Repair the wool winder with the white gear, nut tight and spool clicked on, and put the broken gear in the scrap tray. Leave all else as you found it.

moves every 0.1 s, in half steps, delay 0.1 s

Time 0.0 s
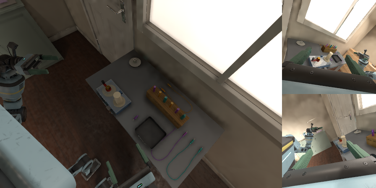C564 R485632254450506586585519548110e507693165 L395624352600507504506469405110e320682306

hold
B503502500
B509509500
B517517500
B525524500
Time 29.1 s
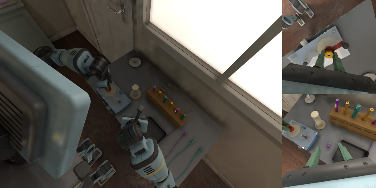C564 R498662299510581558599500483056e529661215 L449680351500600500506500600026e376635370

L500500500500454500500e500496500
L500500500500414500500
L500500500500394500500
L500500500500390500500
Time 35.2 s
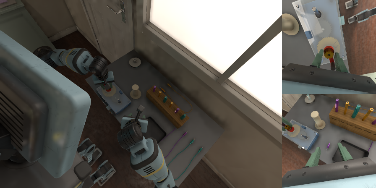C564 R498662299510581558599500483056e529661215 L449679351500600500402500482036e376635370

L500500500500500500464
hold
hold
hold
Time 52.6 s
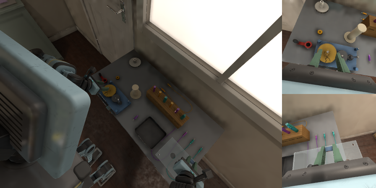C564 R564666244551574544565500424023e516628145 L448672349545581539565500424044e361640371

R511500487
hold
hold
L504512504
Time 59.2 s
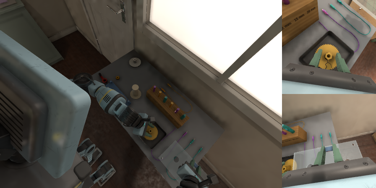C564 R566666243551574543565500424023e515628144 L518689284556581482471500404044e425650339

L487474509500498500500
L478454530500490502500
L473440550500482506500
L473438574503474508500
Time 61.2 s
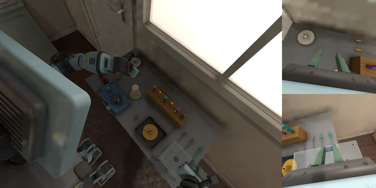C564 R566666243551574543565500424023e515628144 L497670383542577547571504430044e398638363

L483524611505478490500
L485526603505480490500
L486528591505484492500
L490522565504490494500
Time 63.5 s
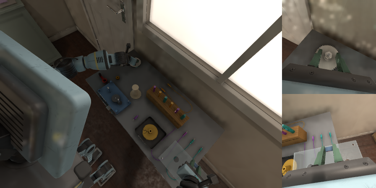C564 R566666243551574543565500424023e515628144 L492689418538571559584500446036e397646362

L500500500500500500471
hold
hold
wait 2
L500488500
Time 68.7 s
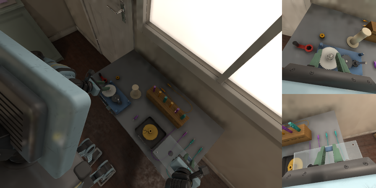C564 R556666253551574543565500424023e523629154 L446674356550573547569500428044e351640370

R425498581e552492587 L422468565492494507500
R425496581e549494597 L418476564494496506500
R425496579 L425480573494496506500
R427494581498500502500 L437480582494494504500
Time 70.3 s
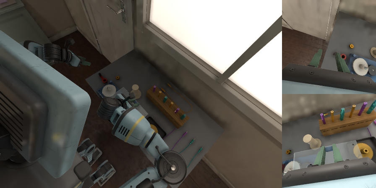C564 R492664323551575542565499424023e520626251 L416662388540580544574500433044e318630359

R425510581
R429516579
R437528570500498500500
R450540557
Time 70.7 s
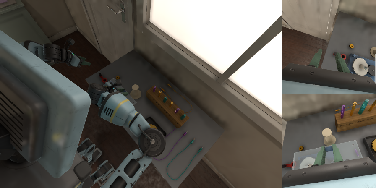C564 R476667340551575542565499424023e505628267 L416662388540580544574500433044e318630359

R470552532
R489556513
R500548502
R502536500
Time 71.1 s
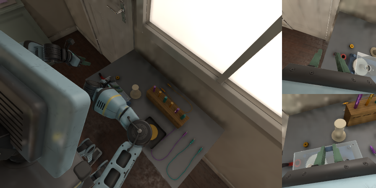C564 R470678346551575542565499424023e500634270 L416662388540580544574500433044e318630359

R500518498
R500506498
hold
hold
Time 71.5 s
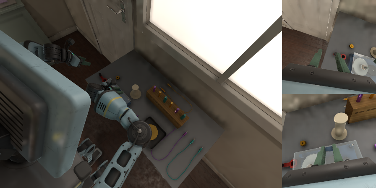C564 R470681346551575542565499424023e500636270 L416662388540580544574500433044e318630358

R500508500
R500518500498502500500
R500522500
R500518500
hold
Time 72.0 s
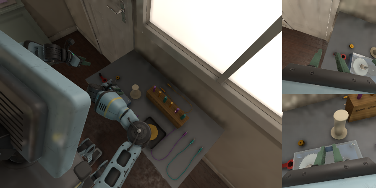C564 R471684346551575542565499424023e500638270 L416662388540580544574500433044e318630358

R500508500
R500508500496500500500
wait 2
R500504500
R500502500496500500522
hold
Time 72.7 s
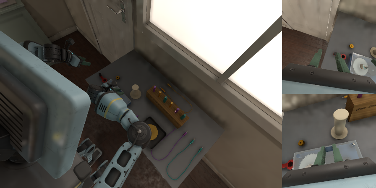C564 R471684346551575543565500424023e500638270 L416662388540580544574500433044e318630358

hold
R500500498 L500500500
R500498498e498492502 L502502500
R496488496e502486500 L506510498500504502500
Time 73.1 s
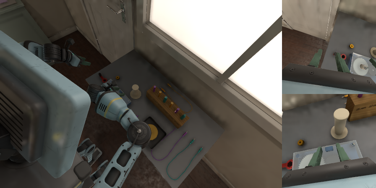C564 R470685345551575542565498424045e499637270 L416662388540580544574500433044e318630359

R491476491 L510520495498510502497
R490460475498494502500 L516532493498520500500
R493446460496486502500 L521540489498528500500
R510448443492476505500 L525544486500534500500
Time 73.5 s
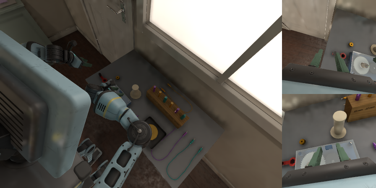C564 R469678342549576543567498426045e503633268 L418668387544581539566500425041e318632359

R528458436492468507500 L527544486500538498496
R542470431492464507500 L525542488502536498500
R547478429492464505500 L523540488502532498500
R551482426494464504500 L519534491502524498500
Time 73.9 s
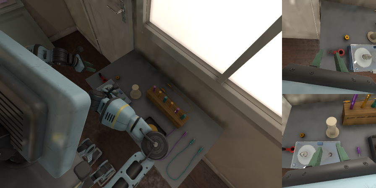C564 R475670328535580549583498444045e520629252 L424677385553580527545500411037e319634359

R553484426496464504500e572492381 L514524493500514498500e506500506
R557484422498464504500e565490367 L508514495500506498500
R559482422500466504500
R553484426502472502500
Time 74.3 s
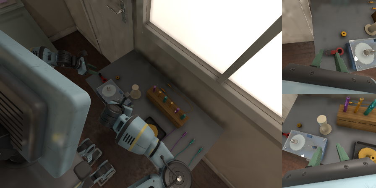C564 R487666312519581555595499468045e534627225 L427681384557579522536500407037e320634359

R546486435502476502500
R535486454500484500500
R522490472500492500500
R509494489
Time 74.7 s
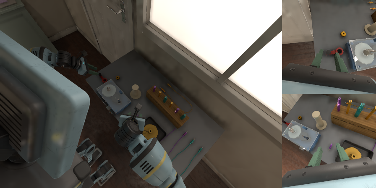C564 R496663300510581558598500483045e537628206 L427681383557579522536500407037e320634359

hold
R500500500
R500500500500500500500
L500502500
L504512502
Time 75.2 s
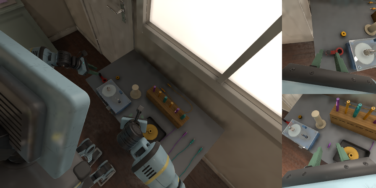C564 R497662299510581558599500483045e537628205 L427681383557579522536500407037e320634359

L508526503
L514538505
L516544505
L514540503
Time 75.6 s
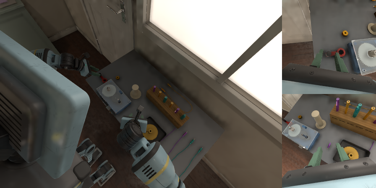C564 R497662299510581558599500483045e537628205 L429689384556580522536500407037e323636361

L510530503
L504516502
hold
hold
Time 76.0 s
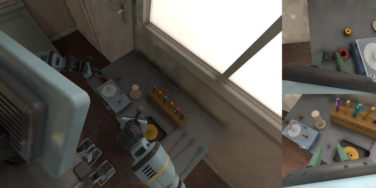C564 R497662299510581558599500483045e537628205 L431693385556580522536500407037e324638362

L500500500500500500463
hold
hold
hold
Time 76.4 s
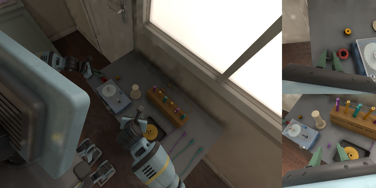C564 R497662299510581558599500483045e537628205 L431693385556580522536500407016e324638362

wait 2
L500490500
L500476500
L502456498
L504440494
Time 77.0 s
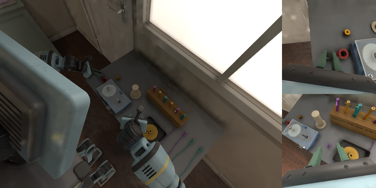C564 R497662299510581558599500483045e537628205 L430689385556580522536500407016e324637362

L509424483
L514416473
L521420457500498500500
L528434442
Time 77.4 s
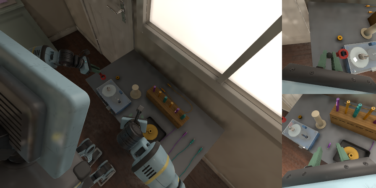C564 R497662299510581558599500483045e537628205 L433673380557579522536500407016e326634363

L535464429500498500500e541492519
L537496423500496500500
L530526438
R500500500 L519544459
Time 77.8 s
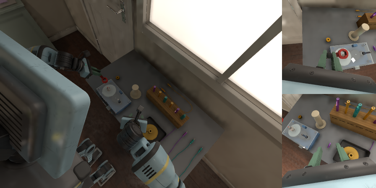C564 R497662299510581558599500483045e537628205 L440667365556579524539500408016e335634367

L509542479
L502530494
L500516498
hold
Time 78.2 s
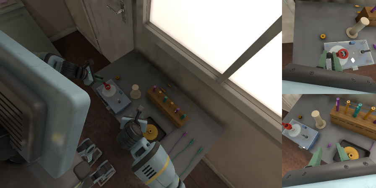C564 R497662299510581558599500483045e537628205 L442675362556579524539500408016e337637367

hold
hold
L500506500498498500500
L500512500
L500518500
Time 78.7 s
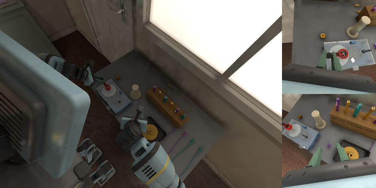C564 R497662299510581558599500483045e537628205 L442676362556580523540499408016e337638367

L500520500
L500520500
L500516500
hold
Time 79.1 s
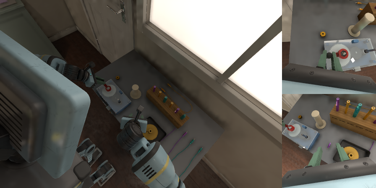C564 R497662299510581558599500483045e537628205 L442680361556580523540499408016e337639367

hold
hold
hold
L500500502500500502520
hold
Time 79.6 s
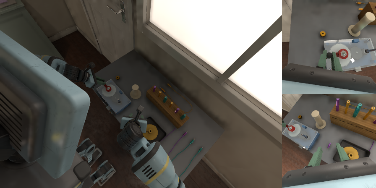C564 R497662299510581558599500483045e537628205 L442680362556580523540499408017e337639367

hold
hold
L500498498
L496490498
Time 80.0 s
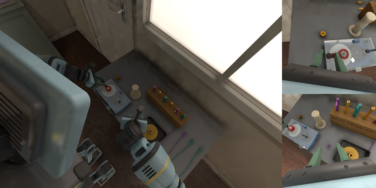C564 R497662299510581558599500483045e537628205 L442680362555580523540499408036e337639367

L494476496498498500500
L488456499494494502500
L488444501488488507500e506470506
L505460514477474516500
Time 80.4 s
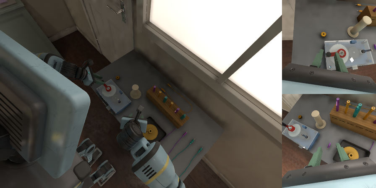C564 R497662299510581558599500483045e537628205 L440672361553582522544496410036e337636367

L524488526466460526503
L538512536462452531500
L545524539466450532500
L549536543470448534500
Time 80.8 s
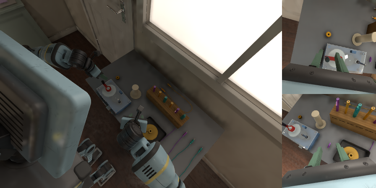C564 R497662299510581558599500483045e537628205 L447673368529595512572487432039e356635371

L553542545474448534500
L553546545480454529500
L547542543488462525503
L534532532493474518500
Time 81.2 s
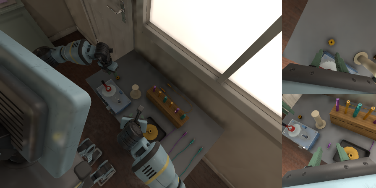C564 R497662299510581558599500483045e537628205 L458682377505600501592496462042e379636370

L521520519497484510500
L509510509
hold
hold
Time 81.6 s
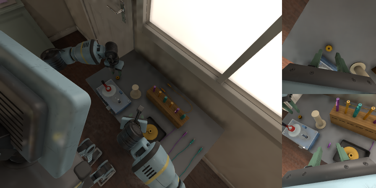C564 R497662299510581558599500483045e537628205 L460684380500600500595500468042e385637368

hold
L500514502e496500500
L500530502e498506500
L500542500
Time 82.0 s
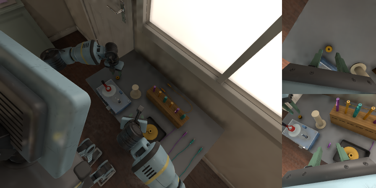C564 R497662299510581558599500483045e537628205 L460687380500600500595500468042e385637368

L500548498
L500542498
L498532500
L500516502
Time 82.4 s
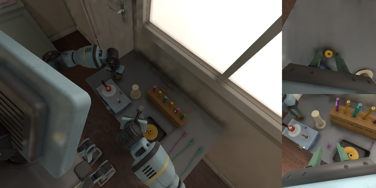C564 R497662299510581558599500483045e537628205 L460696380500600500595500468042e385641368

hold
hold
L500500498500500500460
L500500498500500500460
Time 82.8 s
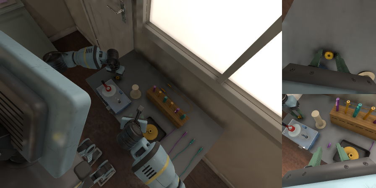C564 R497662299510581558599500483045e537628205 L460697380500600500595500468034e385642368

L500500500500500500466
hold
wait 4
L500488500
L500474500500498500500
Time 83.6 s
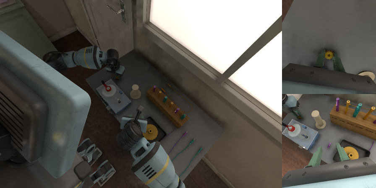C564 R497662299510581558599500483045e537628205 L460697380500600500595500468025e385641368

L498452494500488500500
L493436484500474500500
L488428469500454500500
L483434457500440502500
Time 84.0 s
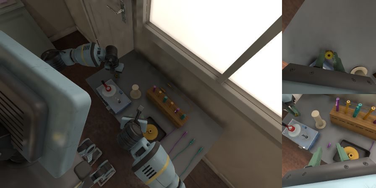C564 R497662299510581558599500483045e537628205 L459686378500600500598500482025e383637369

L481448449500432502500
L478466445500430500500
L478478441500430500500
L476486439498432500500e486494503
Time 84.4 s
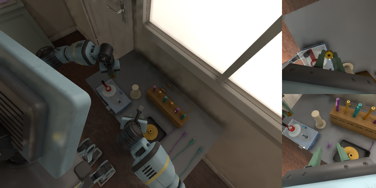C564 R497662299510581558599500483045e537628205 L455676366500600501595499531025e379634370

L476494437498436500500
L478500439498442500500
L483504453498458502500
L488502471500474502500
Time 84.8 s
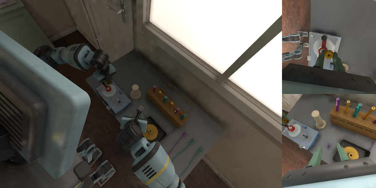C564 R497662299510581558599500483045e537628205 L451675353501600500573500569025e377635370

L493502484500488500500
hold
L500500500
hold
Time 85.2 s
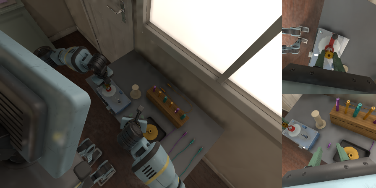C564 R497662299510581558599500483045e537628205 L449675351500600500567500574025e376635370

hold
hold
L500500500500496500500
L500502500500492500500
L502504500500490500500
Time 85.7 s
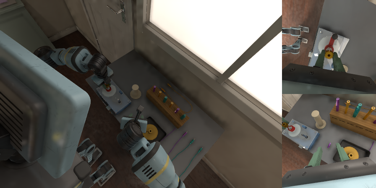C564 R497662299510581558599500483045e537628205 L449675351500600500565500576025e377635370

L502508500500490500500
L500516498
L500520500
L500518500
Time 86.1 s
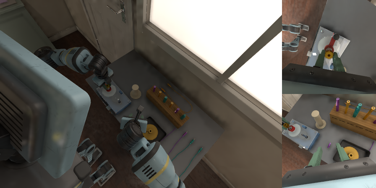C564 R497662299510581558599500483045e537628205 L450678350500600500561500579025e376637370

L500516500
hold
hold
hold
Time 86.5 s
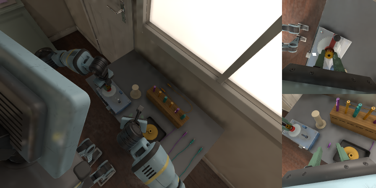C564 R497662299510581558599500483045e537628205 L449680351500600500561500579025e376637370

L500506500498544500500
L500506500498590500500
L500506500500608500500
L502506500500610500500e496494502
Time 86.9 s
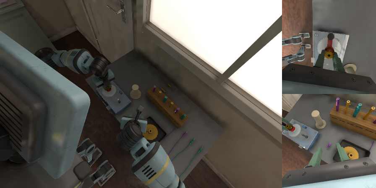C564 R497662299510581558599500483045e537628205 L449680351500600500592500539025e376637370

L502506500498612498500
L502506500498612498500
L502506500500612498500
L502506500500610498500
